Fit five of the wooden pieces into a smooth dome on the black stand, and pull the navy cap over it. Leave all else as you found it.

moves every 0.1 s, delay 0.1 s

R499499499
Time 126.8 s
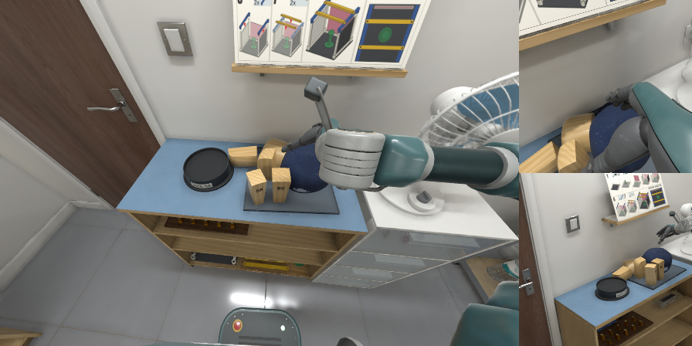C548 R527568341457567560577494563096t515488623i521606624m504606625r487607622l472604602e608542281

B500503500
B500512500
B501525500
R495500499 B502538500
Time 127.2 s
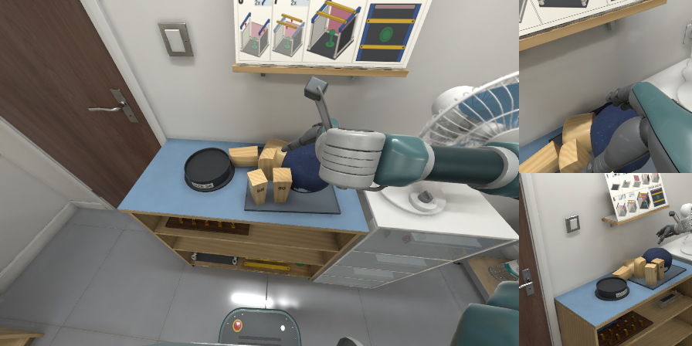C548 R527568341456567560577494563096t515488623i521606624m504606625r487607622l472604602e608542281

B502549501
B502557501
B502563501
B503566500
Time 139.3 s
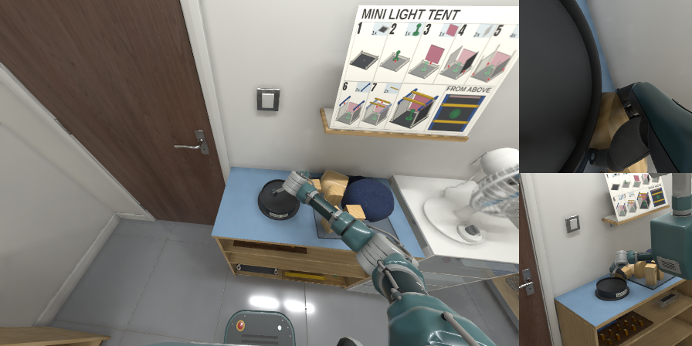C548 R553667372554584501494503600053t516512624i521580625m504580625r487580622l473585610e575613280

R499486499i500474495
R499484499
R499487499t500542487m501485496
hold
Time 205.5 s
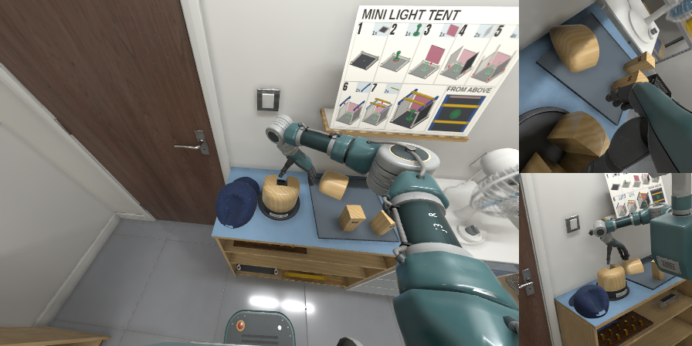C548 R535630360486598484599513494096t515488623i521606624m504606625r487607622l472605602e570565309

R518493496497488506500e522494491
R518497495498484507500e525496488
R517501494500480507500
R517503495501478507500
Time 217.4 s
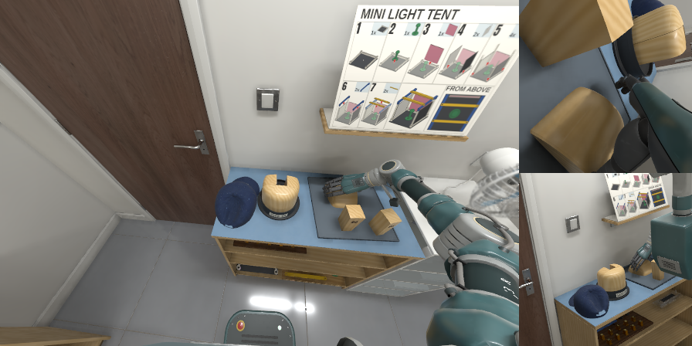C548 R594662365502591542402510485096t515464607i521630607m504630609r487631605l470623586e603584278

R500479501495500503500
R500481503491503507500
R499487504490511510500
R498494502490519510500
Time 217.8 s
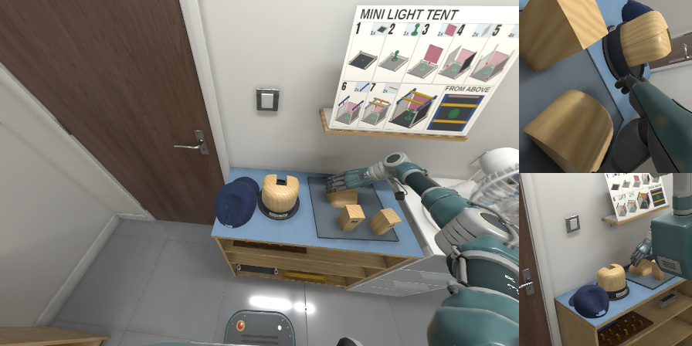C548 R595655366499593536401505485096t515464606i521630607m504630609r487631605l470624585e602581281

R499498500491524510500
R500499500492525509500
R500499500492525507500
R498499501493526506500e510499489
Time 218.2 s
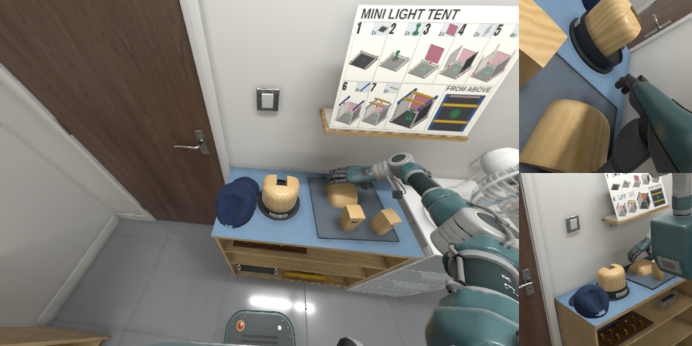C548 R595654366494597524402490517096t515464606i521630607m504630609r487631605l470624585e602583280

R498499501493526506500
R498499500493526505500
R498499500494526504500
R499499500494526503500
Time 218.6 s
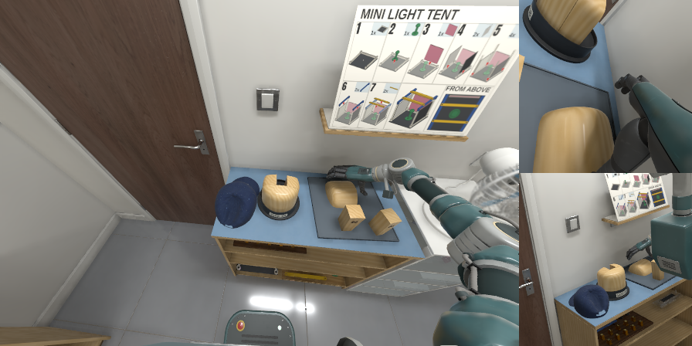C548 R594654367494599516416486553096t515464606i521630607m504630609r487631605l470624585e606582274

R499499500494527503500e509490491
R499499501494527503500
R499499501495526502500
R498500500495526501500
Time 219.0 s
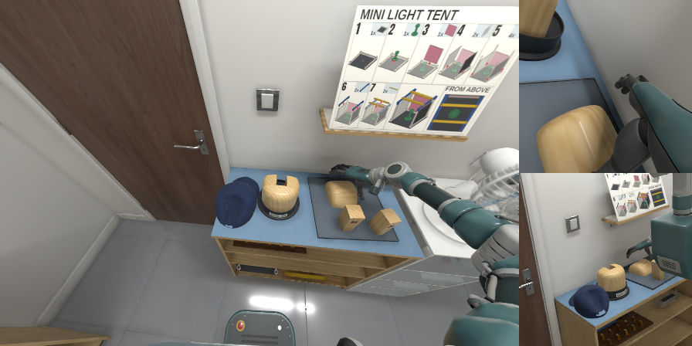C548 R595655367494599510443489581096t515464606i521630607m504630609r487631605l470624585e611578269

R498499500496525500500e504479505
R498498500496523500500
R499498500497522500500
R498500499497521500500
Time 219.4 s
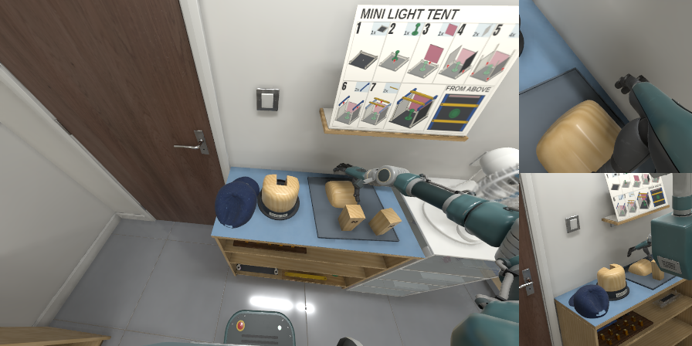C548 R595654368496600505474494596096t515464606i521630607m504630609r487631605l470624585e613569270

R498500499497521499500e498499504
R498499500497523499500
R499499500497525498500
R499499501498526498500
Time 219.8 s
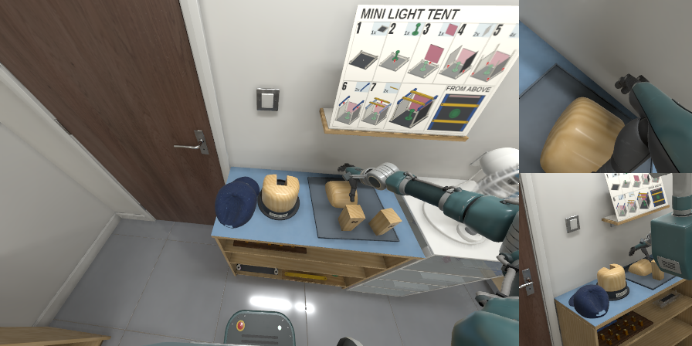C548 R594655368498600502505499600096t515464606i521630607m504630609r487631605l470624585e612567272

R499499501499526497500
R498499500499526497500
R499499500499526497500
R498499500500525497500
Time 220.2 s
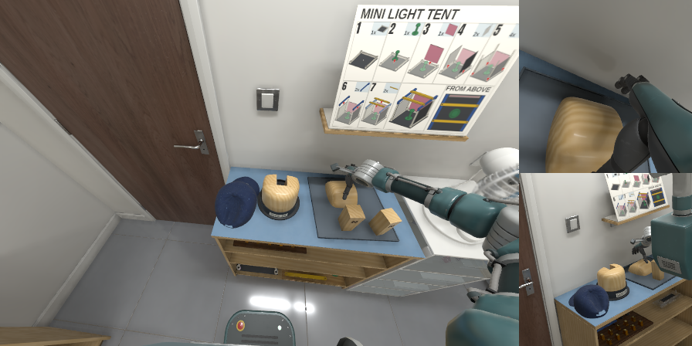C548 R595654368501600499541500591096t515464606i521630607m504630609r487631605l470624585e610570275

R498499500500525496500
R498500500501525496500
R499500500501524496500
R499500500502524496500
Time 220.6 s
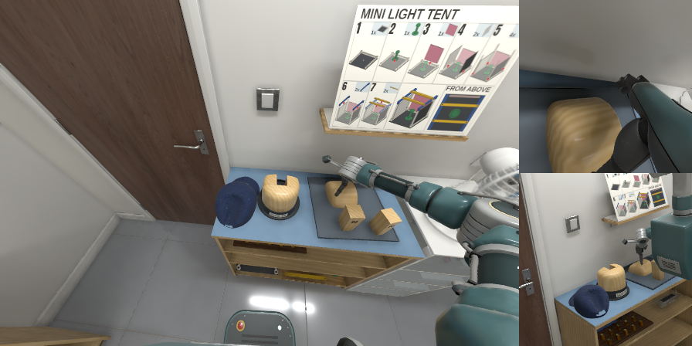C548 R595655369506600499574497567096t515464606i521630607m504630609r487631605l470624585e603574283

R498499500502524495500e481507518
R498499500503524495500
R498499500504523495500
R498500500505523495500
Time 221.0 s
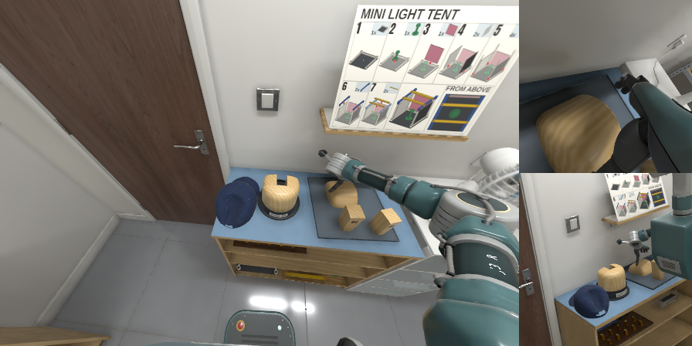C548 R595655369511599499590491542096t515464606i521630607m504630609r487631605l470624585e598576288

R498500500506522495500
R498499500507521494500e478507515
R498499500507519494500
R498499500505512496500
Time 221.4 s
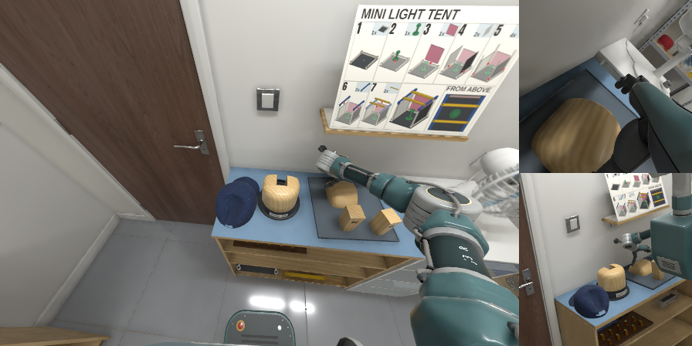C548 R595655370518598503598481510096t515464606i521630607m504630609r487631605l470624585e589580294

hold
R500499498
hold
R499501499
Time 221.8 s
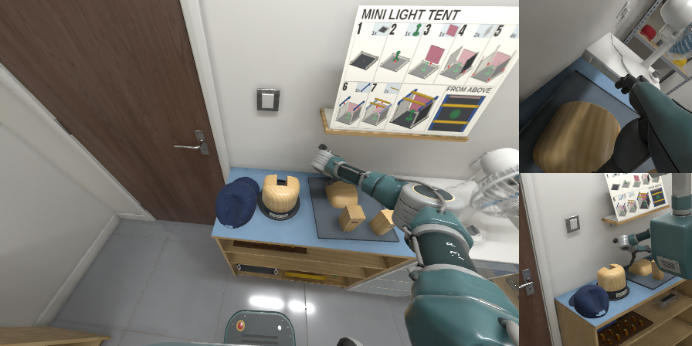C548 R595655370522597505598478498096t515464606i521630607m504630609r487631605l470624585e586581296

R499507499
R499513499
R499516498501500501500
R499516498
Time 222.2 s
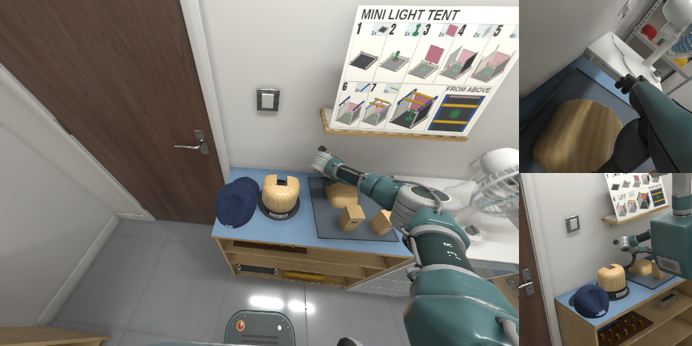C548 R595658370522597505598478499096t515464606i521630607m504630609r487631605l470624585e585583296

R500515498
R500514499
R500508499
R499503499
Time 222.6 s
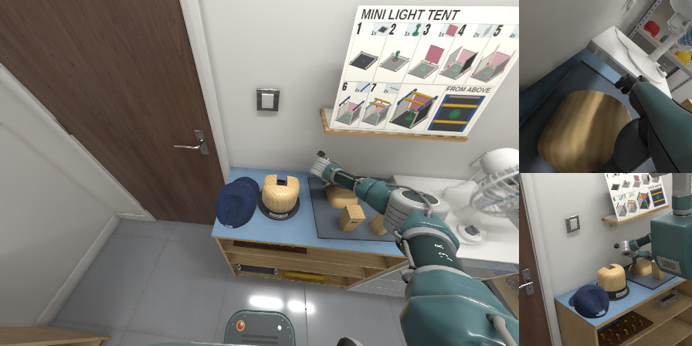C548 R595665370521598505598479498096t515464606i521630607m504630609r487631605l470624585e583587296

hold
hold
Rt500503503i500497503m500496503r500495504l501496504
Rt500505505i500495505m500494505r500493505l502495506
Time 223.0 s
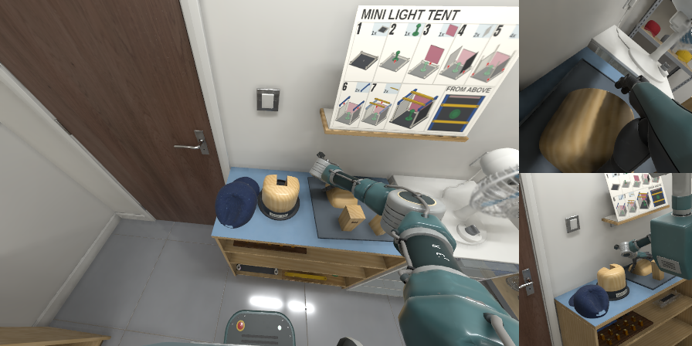C548 R595666370521598506598479499096t515464606i521629607m504630609r487631605l470623585e582587296

Ri500496504r500494505l502495506
Rt500504503i500495504m500495504r500494504l501495505
Rt500503502i500494504m500495504r500495504l500495505
Rt500503502i500495504m500495504r500495504l500495504
